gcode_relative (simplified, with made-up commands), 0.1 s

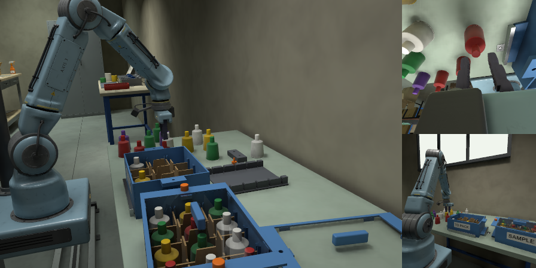R 455 161 108, 0 0 -100, 0 -100 0, 30. Base. Camera 253 -996 401, 27 93 -25, 95 -29 -4

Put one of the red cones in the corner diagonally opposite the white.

G91 G1 X-1.0 Y-0.5 Z-9.1
